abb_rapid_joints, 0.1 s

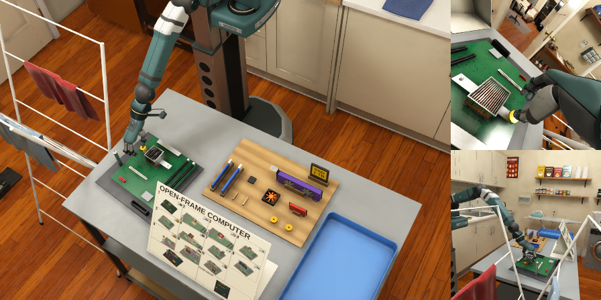R joints 95 62 73 7 0, 13 -716 77, 0 -3 -100, -9 -100 3, 34, tips 15 22 124, 24 72 125, 6 72 125. Torso joints 750. Base. Camera 986 -1328 1547, -38 43 -82, 83 55 -9
MoveAbsJ [95.0,61.6,72.6,6.9,0.2], vmax, fine, tool0;
g_MoveTo 34.3;
Set_thumb [14.7,22.3,124.2];
Set_index [23.8,71.5,125.5];
Set_middle [6.2,71.7,125.0];
Set_torso [749.8];
Set_base [0.0,0.0,0.0];

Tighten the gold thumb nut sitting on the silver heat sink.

MoveAbsJ [94.7,60.8,74.4,6.0,-5.7], vmax, fine, tool0;
Set_thumb [14.7,22.2,124.2];
Set_index [23.8,71.6,125.5];
Set_middle [6.1,71.8,125.0];
